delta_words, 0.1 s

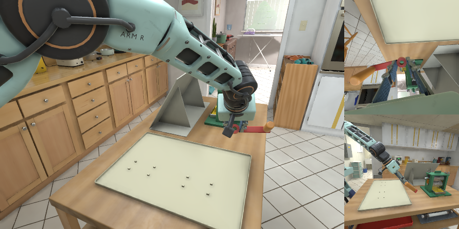R 205 346 589, 23 77 59, -97 11 24, 31. Base. Camera 487, -1 44 90, 100 3 0

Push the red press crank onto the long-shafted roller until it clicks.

R up 5 away 18 tipaway 10 cw 8 tipleft 6 close 9 B500500500
